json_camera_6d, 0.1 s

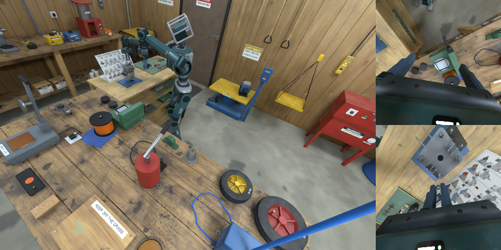R -679 -748 1775, -12 71 70, -91 21 -37, 12. L -327 -468 1199, -12 71 69, 25 70 -67, 110. Base. Camera 1887, 12 -71 -69
{"right": {"position": [-0.679, -0.748, 1.775], "rotation": [0.405, 0.673, -0.619, -0.907, 0.210, -0.365], "gripper": 0.012}, "left": {"position": [-0.327, -0.468, 1.199], "rotation": [0.960, -0.094, 0.265, 0.253, 0.698, -0.670], "gripper": 0.110}, "base": [0.000, 0.000, 0.000]}

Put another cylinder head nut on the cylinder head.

{"right": {"position": [-0.682, -0.732, 1.773], "rotation": [0.418, 0.664, -0.620, -0.901, 0.217, -0.375], "gripper": 0.000}, "left": {"position": [-0.327, -0.468, 1.199], "rotation": [0.960, -0.094, 0.265, 0.253, 0.698, -0.670], "gripper": 0.110}, "base": [0.000, 0.000, 0.000]}
